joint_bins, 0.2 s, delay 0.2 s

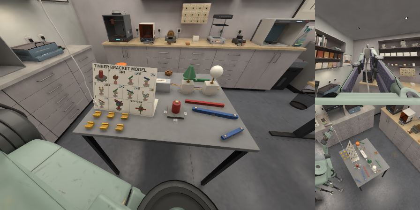R joints -97 110 16 73 121 47 -12, 449 488 793, 69 51 52, 59 -80 0, 13. Torso joints 567. Base. Camera 232 34 483, 67 31 -67, 41 -91 0

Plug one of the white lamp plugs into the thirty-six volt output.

128 128 128 128 128 128 128 0 128 128 127 128
